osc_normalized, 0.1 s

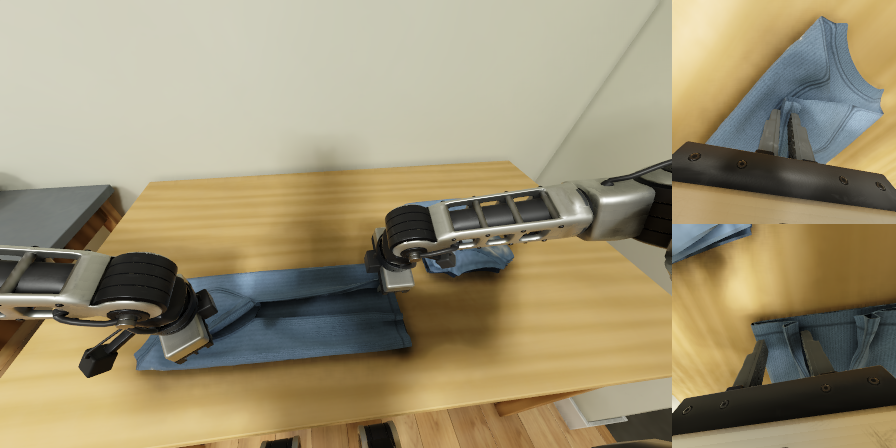R 398 -141 809, 28 0 -96, -96 1 -28, 44. L 318 206 814, 15 9 -98, 86 47 18, 12. Base. Head -7 45. Camera 121 -10 1253, 71 -9 -70, -12 -99 0

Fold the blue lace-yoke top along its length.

[-0.008, 0.000, -0.004, -0.001, 0.110, -0.003, -0.03, -0.005, 0.001, -0.005, -0.031, 0.062, -0.004, 0.06, 0.000, 0.000, 0.000, 0.000, 0.000]
